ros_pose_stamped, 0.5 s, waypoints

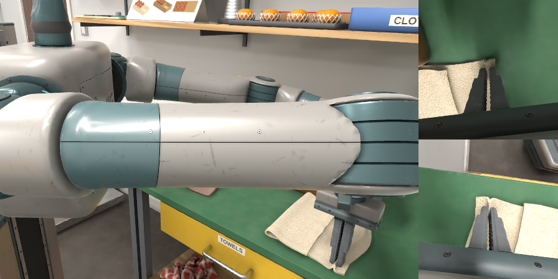R 642 -17 16, 1 0 -100, -75 66 -1, 4. L 781 132 16, 1 -1 -100, 75 -66 1, 7. Base. Camera 324 -603 529, 2 93 -36, 100 -1 3
right_pose: {position: {x: 0.6416, y: -0.0171, z: 0.0157}, orientation: {x: -0.409, y: 0.912, z: -0.003, w: 0.004}}
right_gripper: {position: 0.0042}
left_pose: {position: {x: 0.7813, y: 0.1317, z: 0.0159}, orientation: {x: 0.912, y: 0.410, z: 0.002, w: 0.005}}
left_gripper: {position: 0.0066}
base: {forward: 0.0000, left: 0.0000, turn_left: 0.000}

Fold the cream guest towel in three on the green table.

right_pose: {position: {x: 0.6415, y: -0.0163, z: 0.0157}, orientation: {x: -0.410, y: 0.912, z: -0.001, w: 0.004}}
right_gripper: {position: 0.0082}
left_pose: {position: {x: 0.7815, y: 0.1324, z: 0.0157}, orientation: {x: 0.912, y: 0.410, z: 0.002, w: 0.005}}
left_gripper: {position: 0.0078}
base: {forward: 0.0000, left: 0.0001, turn_left: 0.000}
